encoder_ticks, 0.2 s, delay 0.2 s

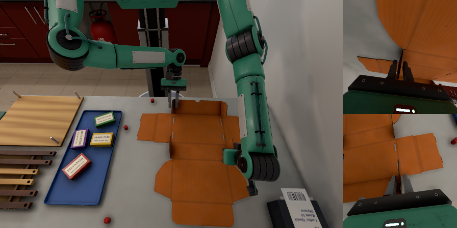R joints 64 -1 -119 101 -151 90 -53, 409 85 52, 55 -6 -83, -11 -99 0, 20. L joints 55 12 -45 27 45 -106 2, 645 291 36, -53 5 -84, -11 -99 1, 17. Torso joints 786. Base. Camera 868 49 619, -58 4 -81, 6 100 0
2774,2032,692,3200,326,3071,1443,20,2673,2179,1538,2356,2555,839,2070,17,786,0,0,2048

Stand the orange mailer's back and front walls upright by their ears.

2784,2055,723,3195,389,3024,1398,0,2614,2238,1558,2530,2558,839,2133,0,786,0,0,2048
